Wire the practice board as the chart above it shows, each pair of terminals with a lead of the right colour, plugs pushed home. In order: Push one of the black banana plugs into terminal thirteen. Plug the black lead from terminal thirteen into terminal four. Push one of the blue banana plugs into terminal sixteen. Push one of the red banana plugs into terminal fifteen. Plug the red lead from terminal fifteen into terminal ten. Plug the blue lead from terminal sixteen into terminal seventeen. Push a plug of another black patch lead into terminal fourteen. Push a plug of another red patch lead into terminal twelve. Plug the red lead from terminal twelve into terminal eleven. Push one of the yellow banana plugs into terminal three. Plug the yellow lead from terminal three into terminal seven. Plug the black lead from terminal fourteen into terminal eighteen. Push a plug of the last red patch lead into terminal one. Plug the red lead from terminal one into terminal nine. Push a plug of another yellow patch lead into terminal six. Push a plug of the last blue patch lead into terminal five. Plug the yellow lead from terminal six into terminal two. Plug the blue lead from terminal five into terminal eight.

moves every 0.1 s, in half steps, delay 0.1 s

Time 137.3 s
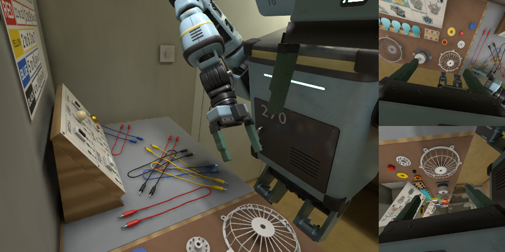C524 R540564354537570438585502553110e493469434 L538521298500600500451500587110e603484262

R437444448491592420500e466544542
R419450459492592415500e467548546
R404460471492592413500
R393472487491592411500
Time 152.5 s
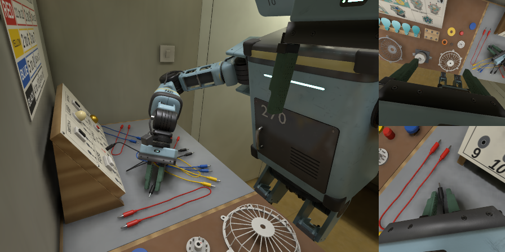C524 R479608368491583446402500517022e483549474 L538521298500600500451500587110e603484262

hold
hold
hold
hold
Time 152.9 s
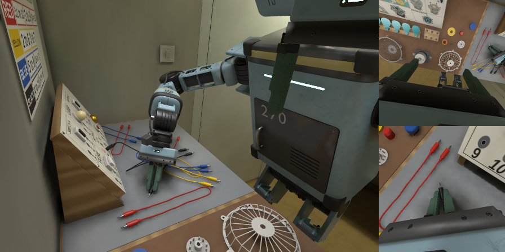C524 R479608368491583446402500517010e483549474 L538521298500600500451500587110e603484262

hold
R500484500
R496466501501500502500
R487436507506506507500
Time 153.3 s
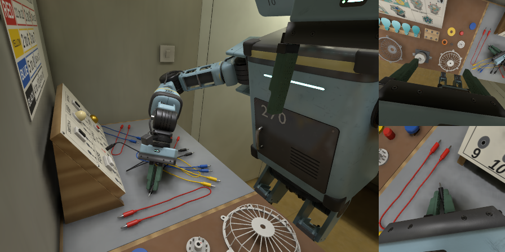C524 R480607368491583445402501517010e483549474 L538521298500600500451500587110e603484262

R479412516513516509500
R465398524522524515500e478444481
R450396532530530519500e474436472
R440400538533532522500e476438465
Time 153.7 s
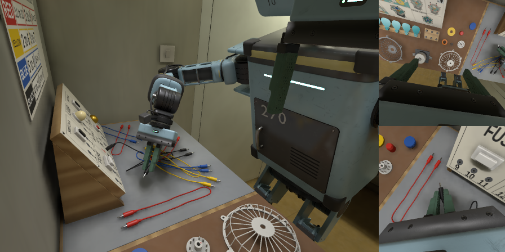C524 R475590371479587455404491527010e480540473 L538521298500600500451500587110e603484262

R431404545535532522500e480442462
R423410547535530522500e484444461
R414418549537530521500e488446462
R401438547539530521500e489456457
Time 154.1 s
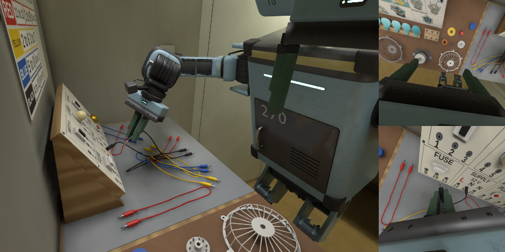C524 R460569380458589484416468543010e476527466 L538521298500600500451500587110e603484262

R395460540538526519500e490468453
R411492525535520516500e491486449
R436512508526516514500
R463522499517510508500
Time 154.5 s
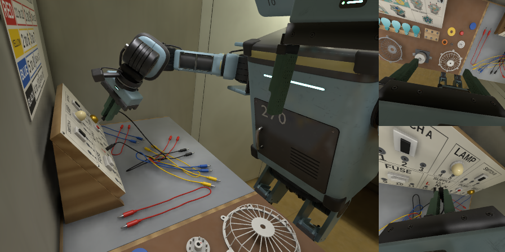C524 R440560389446583516430446546010e474520457 L538521298500600500451500587110e603484262

R482518496507504504500
R493510498
R498506499
hold
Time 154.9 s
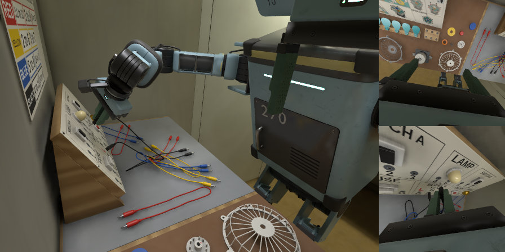C524 R434564388444579525434439545010e473522452 L538521298500600500451500587110e603484262

hold
hold
hold
hold
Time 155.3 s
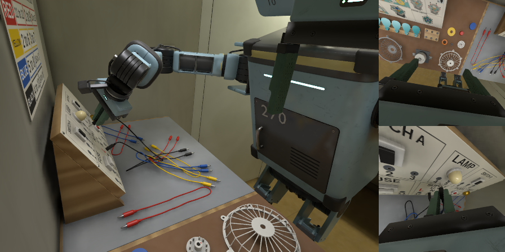C524 R434564388444579525434439545010e473522452 L538521298500600500451500587110e603484262

hold
hold
R495504497501500498500
R488510495503502497500
R486512493503502497500
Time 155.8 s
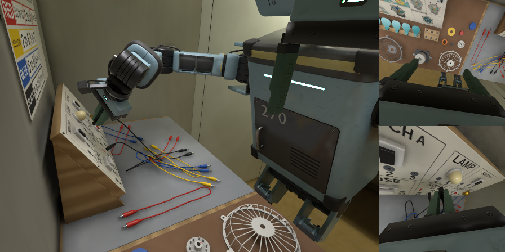C524 R434564388445579525434440544010e473522451 L538521298500600500451500587110e603484262

R487510491
R487508491
R485510491
R483512490
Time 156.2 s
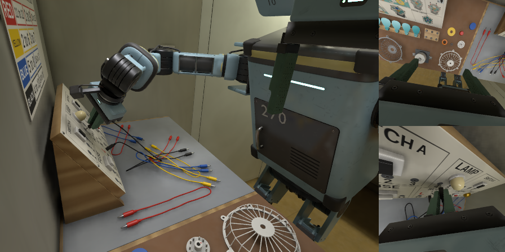C524 R431567386446580527434440544010e473523448 L538521298500600500451500587110e603484262

R481512490
hold
hold
R498502499
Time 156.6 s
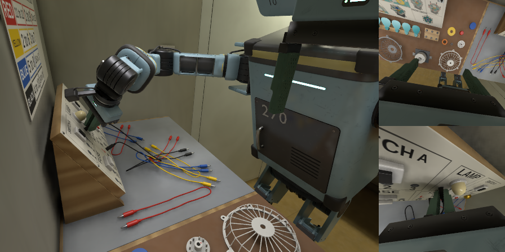C524 R429568385446580528433440544010e473523446 L538521298500600500451500587110e603484262

R502500501
R502498501
hold
hold
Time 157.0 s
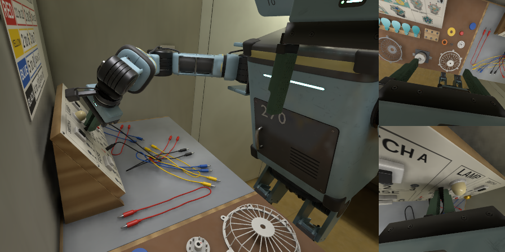C524 R429568385446579527434440544010e473523447 L538521298500600500450500587110e603484262

R502498501500500500510
R502498501500500500507
hold
hold
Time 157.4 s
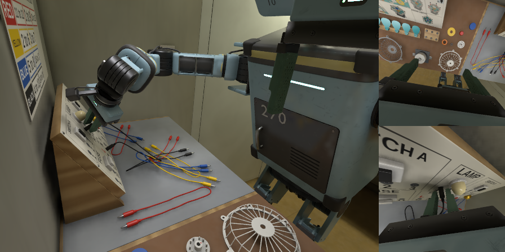C524 R430568386446580527433440544017e473523447 L538521298500600500451500587110e603484262

R504496501
R513488501
R526478512496494499500
R541470529489482497500
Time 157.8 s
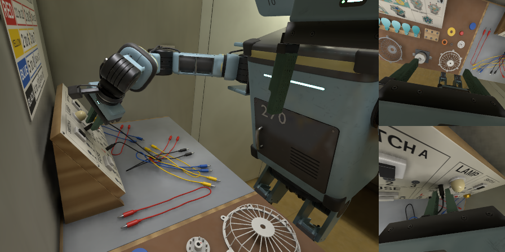C524 R432566386446580526433440544017e473523447 L538521298500600500451500587110e603484262

R544478549480468493510e517490613
R538500565470454487500e538502653
R527520573467446484500e561514672
R520534575468442479500
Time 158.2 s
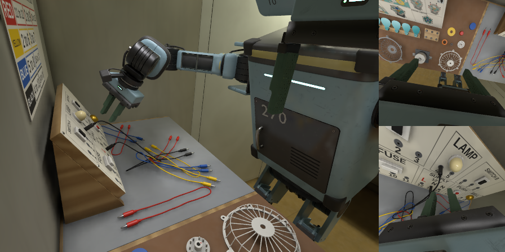C524 R440563397448585497419451533027e477522471 L538521298500600500451500587110e603484262

R515540573470442479500
R511542567474444478500
R508542564476448477500
R505542561480450478500
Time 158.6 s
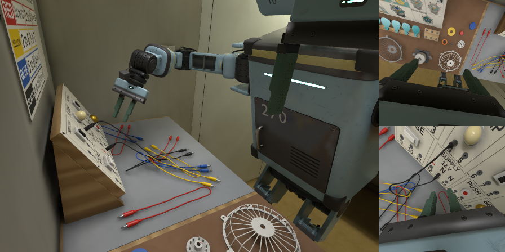C524 R443571412471587461405470504027e494525500 L538521298500600500451500587110e603484262

R505544561482452478500
R505546559484450477500
R505550561486448477500
R505554559485446475500
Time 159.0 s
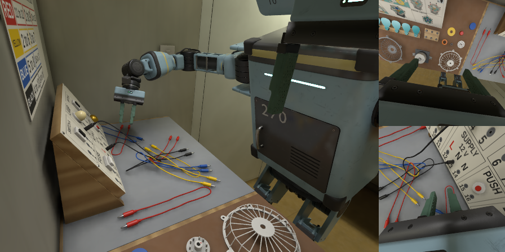C524 R444581426503583445405484472027e501526507 L538521298500600500451500587110e603484262

R505560561487444472500
R505560552489446474500
R506552538493454479500
R506540521496466485500e463524446
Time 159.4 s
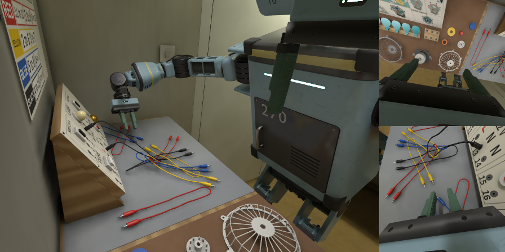C524 R445594438540573446422497438027e493532498 L538521298500600500451500587110e603483262

R504528509500480492500
R501516504
R501508502
hold
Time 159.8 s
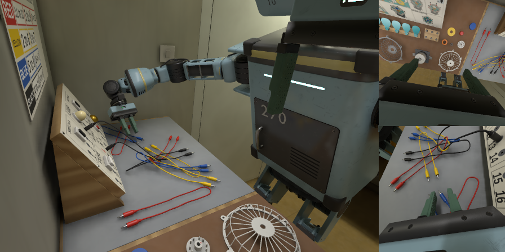C524 R446599440551570450430500428027e488536490 L538521298500600500451500587110e603484262

hold
hold
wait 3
R498518501500498500500
R498536501
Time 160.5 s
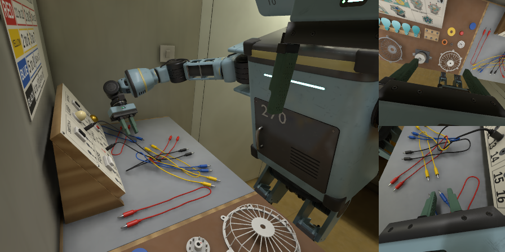C524 R446599440551571451430500428027e488536490 L538521298500600500451500587110e603484262

R498540499
R498534501
R500524500
R502516499
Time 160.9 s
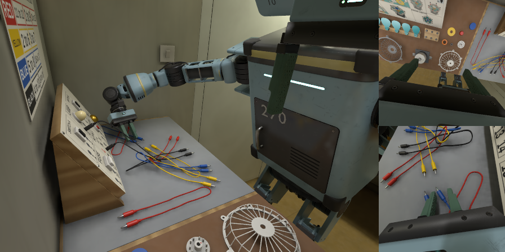C524 R445607440551571451431500428027e487540487 L538521298500600500451500587110e603484262

hold
R500504500
hold
R500504500500500500473
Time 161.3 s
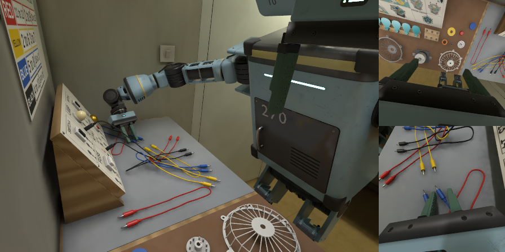C524 R445608440551571451431500428027e487541486 L538521298500600500451500587110e603484262

hold
hold
hold
hold
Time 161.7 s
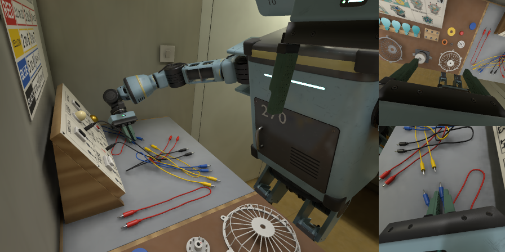C524 R445608440551570451431500428010e487541486 L538521298500600500451500587110e603484262

hold
hold
hold
hold
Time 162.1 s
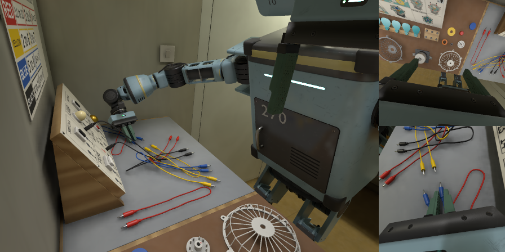C524 R445608440551570451431500428010e487541486 L538521298500600500451500587110e603484262

R500496500
R499486498502502501500
R497468497503514503500
R495454495505530505500
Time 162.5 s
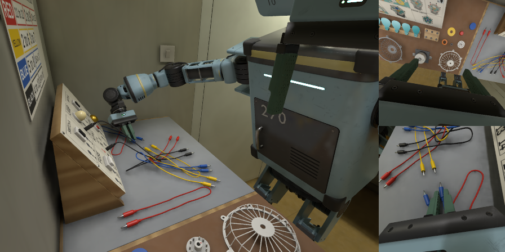C524 R445606440550571451430500429010e487540487 L538521298500600500451500587110e603484262

R490444494510548508500
R485442491515562509500
R481442490517568508500
R479442491518568506500
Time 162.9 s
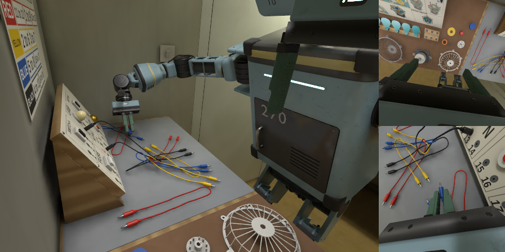C524 R442594438524579443408501461010e495532500 L538521298500600500451500587110e603484262

R479444489519568503500
R476446488519570501500
R471448485518570497500
R469454483517568495500
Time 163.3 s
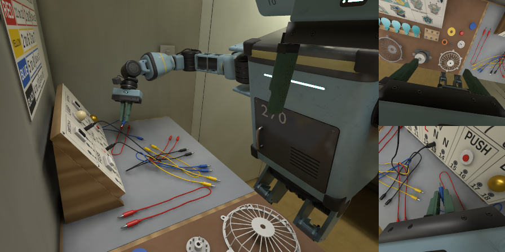C524 R437582436494587450401500512010e503526508 L538521298500600500451500587110e603484262

R463472477519568493500e471492475
R460494473518570491500
R465522476516570490500
R474546486513568488500
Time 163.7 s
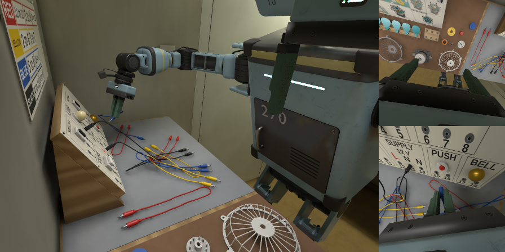C524 R430578431479593470420501560010e497525503 L538521298500600500451500587110e603484262

R484546494510558489500
R491534498506542490500
R498522501505524495500
R500514500501512498500
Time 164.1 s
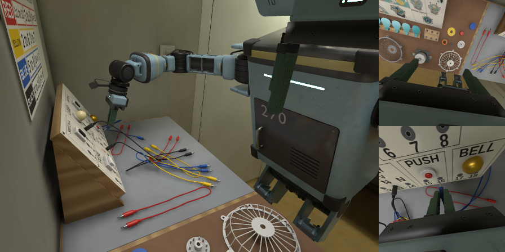C524 R426586429478596485448501585010e491527496 L538521298500600500451500587110e603484262

hold
hold
hold
hold
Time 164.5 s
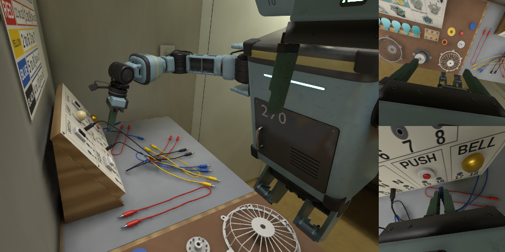C524 R426588429478596486450501587010e490528495 L538521298500600500451500587110e603484262

hold
hold
hold
hold
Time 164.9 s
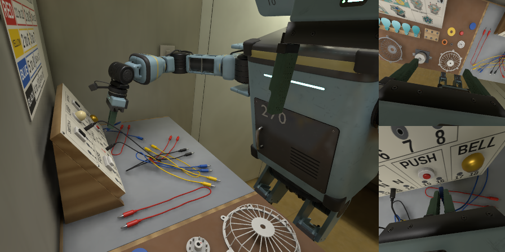C524 R426588429478596486450501587010e490528495 L538521298500600500451500587110e603484262

hold
hold
hold
hold
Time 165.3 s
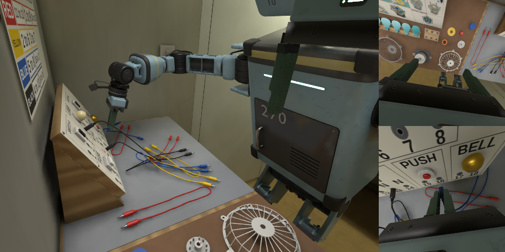C524 R426588429478596486450501587010e490528495 L538521298500600500451500587110e603484262

hold
hold
hold
hold
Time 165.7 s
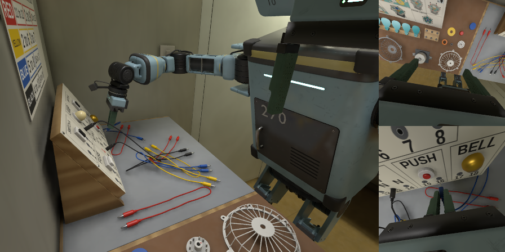C524 R426588429478596486450501587010e490528495 L538521298500600500451500587110e603484262

hold
R493502496501500502500
R488504493
R487506491501502502500
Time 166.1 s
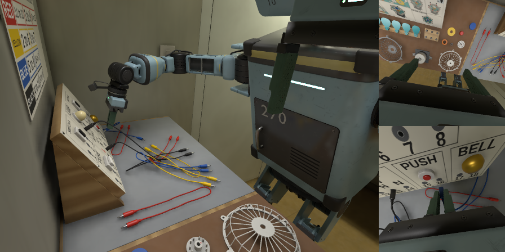C524 R425588429477596486450501587010e490528494 L538521298500600500451500587110e603484262

R488506493
R487508491
R485510491
R481512490
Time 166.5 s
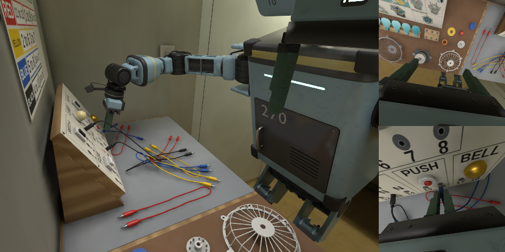C524 R423589427477596486451500587010e488528492 L538521298500600500451500587110e603484262

R481514490
hold
hold
R496504499
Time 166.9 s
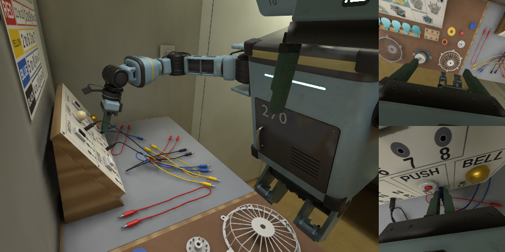C524 R422590426477596487451500587010e487529489 L538521298500600500451500587110e603484262

R501500502
hold
hold
hold
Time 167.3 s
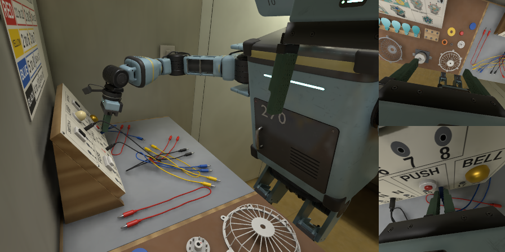C524 R422590426477596486451500587010e487529490 L538521298500600500450500587110e603484262

hold
R500498500500500500510
R501498502500500500507
hold
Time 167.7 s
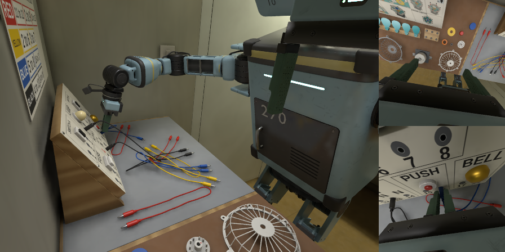C524 R422590426477596486451500587017e487529490 L538521298500600500451500587110e603484262

hold
hold
R504492501
R510478506500502500500
R514454515499514502500
